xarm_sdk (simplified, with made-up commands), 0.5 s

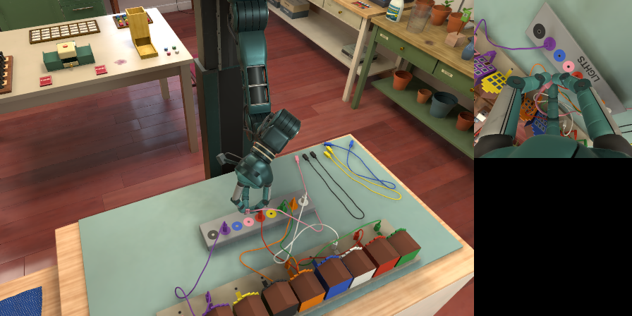R 521 -199 979, 13 -23 -96, -26 93 -26, 6, tips 0 -13 152, 6 3 153, -13 7 152. Base. Camera 1028 -444 1708, -66 28 -70, 39 92 0
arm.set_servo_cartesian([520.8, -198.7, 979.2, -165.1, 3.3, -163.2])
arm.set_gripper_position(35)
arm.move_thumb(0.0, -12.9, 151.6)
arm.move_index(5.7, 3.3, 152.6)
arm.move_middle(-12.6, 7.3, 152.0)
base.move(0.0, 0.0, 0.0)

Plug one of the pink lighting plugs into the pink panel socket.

arm.set_servo_cartesian([499.5, -177.5, 945.8, -161.4, 26.1, -181.8])
arm.set_gripper_position(0)
arm.move_thumb(0.0, -7.8, 149.6)
arm.move_index(-3.3, -1.7, 147.6)
arm.move_middle(-4.6, 2.3, 148.0)
